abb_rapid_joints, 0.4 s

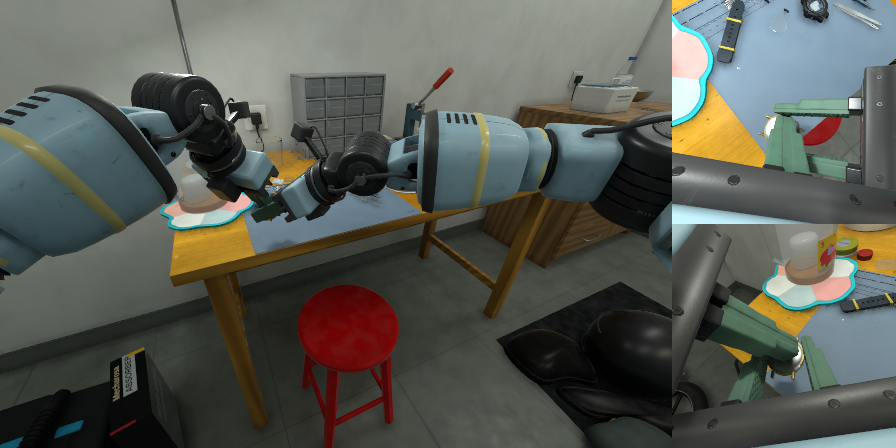R joints -28 141 72 93 -86 25 12, 729 -97 812, 60 61 -52, 71 -70 0, 38. L joints 138 -4 -70 48 -101 74 2, 732 -96 824, 37 -42 -83, -76 -65 -1, 0. Torso joints 139. Camera 286 -36 1045, 78 -35 -52, -41 -91 0
T_ROB_R: MoveAbsJ [-28.3,140.8,71.6,92.6,-86.0,24.8,12.0], vmax, fine, tool0;
T_ROB_R: g_MoveTo 38.0;
T_ROB_L: MoveAbsJ [137.9,-3.8,-69.9,48.4,-101.3,74.4,1.6], vmax, fine, tool0;
T_ROB_L: g_MoveTo 0.0;
Set_torso [139.0];

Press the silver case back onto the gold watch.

T_ROB_R: MoveAbsJ [-28.4,140.6,71.5,92.9,-86.6,23.9,12.4], vmax, fine, tool0;
T_ROB_R: g_MoveTo 0.3;
T_ROB_L: MoveAbsJ [139.5,-4.5,-69.4,46.7,-100.3,76.1,1.0], vmax, fine, tool0;
T_ROB_L: g_MoveTo 0.2;
